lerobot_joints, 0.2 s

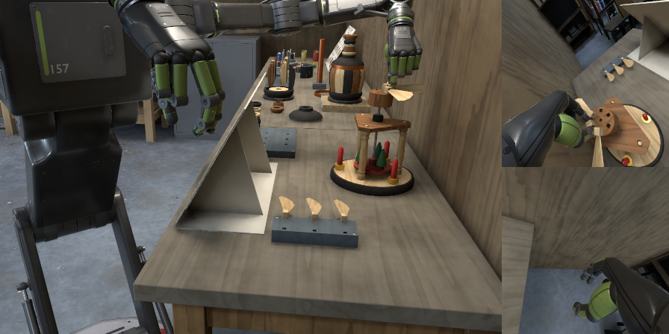R joints 101 21 -84 97 -112 81 -116, 523 5 320, 0 1 -100, 97 23 0, 45, tips 15 17 124, 24 77 126, 6 77 125, -10 40 66, -22 40 59. L joints 106 92 -91 49 115 -95 -82, 307 683 260, 0 4 -100, -74 67 3, 1, tips 15 -34 124, 16 -57 125, 7 -44 66, -10 -42 59, -22 -41 53. Torso joints 451. Base. Camera 1004 -238 464, -76 54 -36, 57 82 1
{"right_j1.pos": 100.9, "right_j2.pos": 21.0, "right_j3.pos": -84.1, "right_j4.pos": 96.6, "right_j5.pos": -112.0, "right_j6.pos": 81.3, "right_j7.pos": -115.9, "right_grip.pos": 47, "right_thumb_x.pos": 15.3, "right_thumb_y.pos": 17.1, "right_thumb_z.pos": 124.5, "right_index_x.pos": 24.1, "right_index_y.pos": 76.8, "right_index_z.pos": 125.8, "right_middle_x.pos": 5.9, "right_middle_y.pos": 76.7, "right_middle_z.pos": 125.4, "right_ring_x.pos": -9.6, "right_ring_y.pos": 40.5, "right_ring_z.pos": 65.8, "right_little_x.pos": -21.6, "right_little_y.pos": 39.6, "right_little_z.pos": 59.2, "left_j1.pos": 106.3, "left_j2.pos": 92.3, "left_j3.pos": -91.4, "left_j4.pos": 48.7, "left_j5.pos": 114.9, "left_j6.pos": -95.4, "left_j7.pos": -82.2, "left_grip.pos": 2, "left_thumb_x.pos": 15.0, "left_thumb_y.pos": -33.9, "left_thumb_z.pos": 124.1, "left_index_x.pos": 16.0, "left_index_y.pos": -56.8, "left_index_z.pos": 125.5, "left_middle_x.pos": 6.6, "left_middle_y.pos": -43.9, "left_middle_z.pos": 66.1, "left_ring_x.pos": -10.3, "left_ring_y.pos": -41.8, "left_ring_z.pos": 59.1, "left_little_x.pos": -21.6, "left_little_y.pos": -40.6, "left_little_z.pos": 53.2, "t1.pos": 450.7, "forward.pos": 0.0, "left.pos": 0.0, "turn_left.pos": 0.0}

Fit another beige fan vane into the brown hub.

{"right_j1.pos": 100.9, "right_j2.pos": 21.0, "right_j3.pos": -84.1, "right_j4.pos": 96.6, "right_j5.pos": -112.0, "right_j6.pos": 81.2, "right_j7.pos": -115.9, "right_grip.pos": 47, "right_thumb_x.pos": 15.4, "right_thumb_y.pos": 17.1, "right_thumb_z.pos": 124.5, "right_index_x.pos": 24.0, "right_index_y.pos": 77.0, "right_index_z.pos": 125.8, "right_middle_x.pos": 5.9, "right_middle_y.pos": 76.0, "right_middle_z.pos": 125.4, "right_ring_x.pos": -9.6, "right_ring_y.pos": 40.5, "right_ring_z.pos": 65.8, "right_little_x.pos": -21.5, "right_little_y.pos": 39.7, "right_little_z.pos": 58.9, "left_j1.pos": 106.0, "left_j2.pos": 92.5, "left_j3.pos": -91.5, "left_j4.pos": 49.1, "left_j5.pos": 115.2, "left_j6.pos": -95.0, "left_j7.pos": -82.2, "left_grip.pos": 0, "left_thumb_x.pos": 15.8, "left_thumb_y.pos": -40.0, "left_thumb_z.pos": 122.4, "left_index_x.pos": 17.0, "left_index_y.pos": -50.4, "left_index_z.pos": 123.2, "left_middle_x.pos": 6.5, "left_middle_y.pos": -43.8, "left_middle_z.pos": 65.9, "left_ring_x.pos": -10.5, "left_ring_y.pos": -42.1, "left_ring_z.pos": 59.1, "left_little_x.pos": -21.1, "left_little_y.pos": -40.6, "left_little_z.pos": 53.2, "t1.pos": 450.7, "forward.pos": -0.1, "left.pos": -0.2, "turn_left.pos": 0.0}
